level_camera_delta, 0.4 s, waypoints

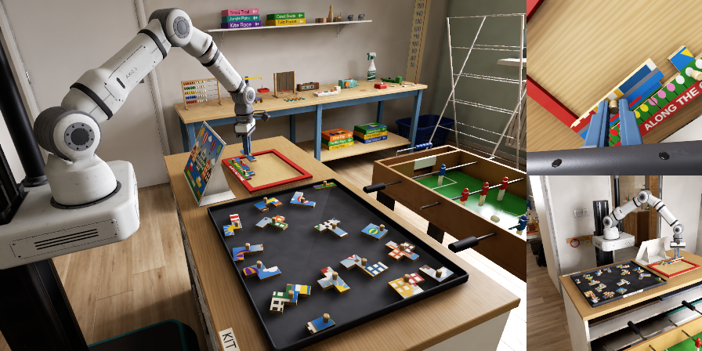R -88 467 1236, 0 100 0, -26 0 -97, 10. Base. Camera 536, -2 42 91, 100 5 0

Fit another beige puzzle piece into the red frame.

R497504506500498500490
